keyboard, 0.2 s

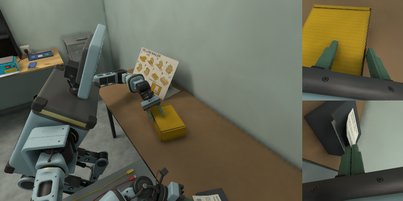R 140 676 291, 91 40 -10, 41 -91 7, 0. L 22 700 793, 42 61 -67, -91 27 -33, 55. Base. Camera 783, -2 59 81, 100 3 0

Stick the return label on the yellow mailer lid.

R> d5 r25 w1 L> d12 w4 x1
